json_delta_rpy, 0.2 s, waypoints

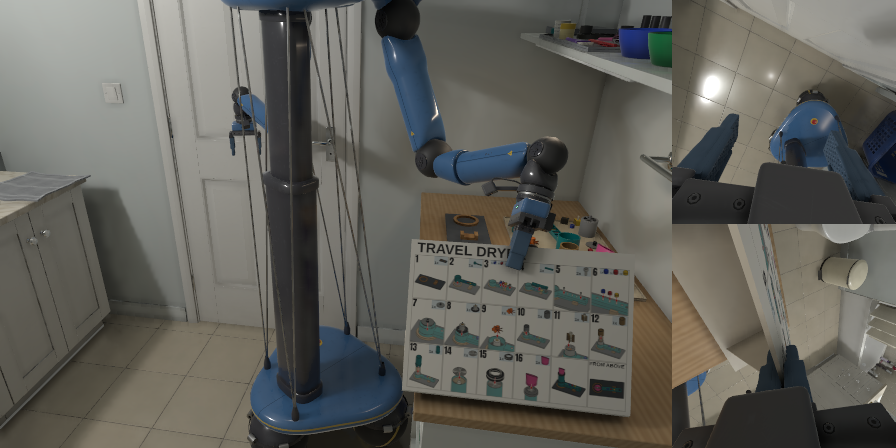R -113 -716 1083, -53 -11 -84, -68 -54 50, 7. L 79 563 997, 0 0 -100, 80 -60 0, 94. Base. Camera -923 -1092 1547, 61 67 -42, 74 -67 0

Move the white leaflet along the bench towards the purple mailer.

{"right": {"position": {"x": -7.2, "y": -6.1, "z": -4.4}, "rotation": {"roll": -0.3, "pitch": 0.2, "yaw": 0.1}, "grip": 0.00}, "left": {"position": {"x": 0.3, "y": 1.1, "z": -0.5}, "rotation": {"roll": -0.3, "pitch": 0.1, "yaw": -0.3}}, "base": {"forward": 0.4, "left": 0.2, "turn_left": 0.0}}
